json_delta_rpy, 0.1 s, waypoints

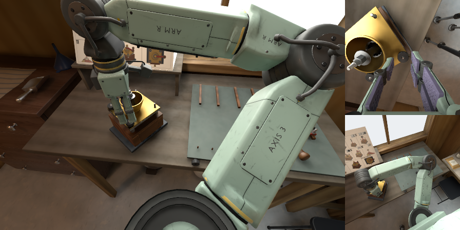R 510 178 167, 0 0 -100, -94 -34 0, 34. Base. Camera 234 10 486, 66 9 -75, 13 -99 0

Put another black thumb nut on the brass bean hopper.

{"arm": {"position": {"x": 5.9, "y": -55.1, "z": 21.8}, "rotation": {"roll": 0.1, "pitch": 0.3, "yaw": 17.4}, "grip": 0.35}, "base": {"forward": 0.0, "left": -0.3, "turn_left": 0.0}}
